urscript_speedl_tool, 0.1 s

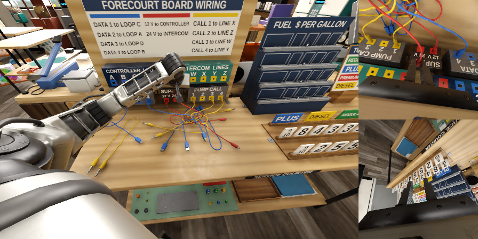R 493 229 89, 34 77 55, -85 0 53, 27. L -13 317 539, 2 78 63, -100 0 3, 12. Base. Head 32 43. Camera 470, 0 68 73, 100 0 0

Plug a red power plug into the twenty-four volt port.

speedl(in_tool([0.000, 0.000, 0.000, 0.00, 0.00, 0.00]), a=5) # right
rq_move(191) # right
speedl(in_tool([0.047, -0.006, 0.108, -0.22, 0.01, -0.31]), a=5) # left
rq_move(255) # left
set_base([0.000, 0.000, 0.00])
set_head([0.00, 0.00])
